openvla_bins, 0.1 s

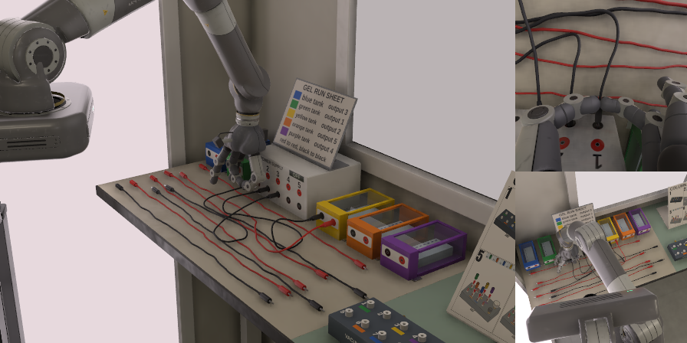R -38 41 2034, -6 94 33, -59 -30 75, 0, tips 0 -14 157, 30 95 176, 0 8 159, -30 95 176. Base. Camera 1590, -1 -93 -36

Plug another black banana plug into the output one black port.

128 128 129 128 127 126 0 128 129 127 128 128 128 128 128 128 128 127 128 128 128 128
